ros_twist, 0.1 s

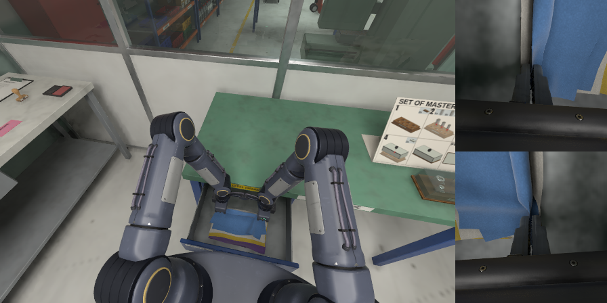R 408 -80 725, 1 0 -100, 100 -2 1, 2. L 412 98 724, 0 0 -100, -100 2 0, 3. Base. Head 10 50. Camera 50 14 1586, 63 11 -77, 17 -98 0

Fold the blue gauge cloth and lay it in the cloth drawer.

right_twist: {linear: {x: 0.009, y: -0.001, z: -0.003}, angular: {x: -0.03, y: -0.05, z: 0.00}}
right_gripper: {position: 0.000}
left_twist: {linear: {x: -0.001, y: 0.002, z: -0.003}, angular: {x: 0.00, y: 0.00, z: 0.00}}
left_gripper: {position: 0.000}
cmd_vel: {linear: {x: 0.000, y: 0.000}, angular: {z: 0.00}}
head: {pan: 0.00, tilt: 0.00}
